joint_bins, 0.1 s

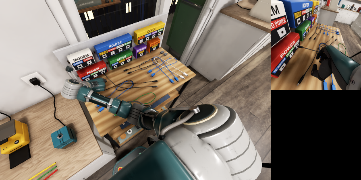R joints 30 0 -38 87 -28 -116 125, 567 -69 93, 43 -4 -90, -9 -100 0, 10, tips 17 29 107, 18 65 108, 7 43 74, -10 40 66, -22 39 60. Torso joints 756. Base. Head -34 57. Camera 108 -32 664, 45 -31 -84, -56 -83 0

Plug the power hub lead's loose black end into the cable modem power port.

128 128 128 128 128 128 128 26 128 128 128 128 128 128 128 128 128 128 128 128 128 128 128 128 128 127 128 128 128
